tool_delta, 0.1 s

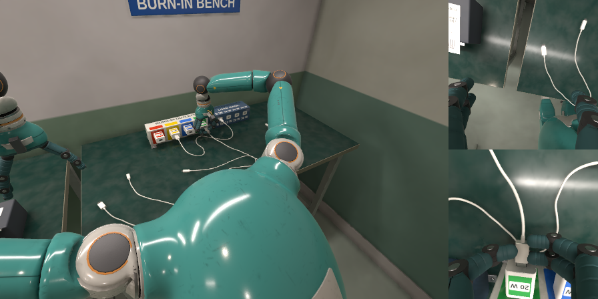R -73 549 838, 4 100 7, -82 7 -56, 10, tips 0 -15 129, 12 12 130, -12 11 130. L -429 375 362, 0 100 0, 79 0 61, 126, tips 0 75 145, 12 -74 147, -12 -74 147. Base. Camera 600, 1 62 79, 100 -2 0

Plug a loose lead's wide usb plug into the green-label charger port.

R493499500500500500490t500513492i500489493m500489494 L501500500500500500500 B500500500
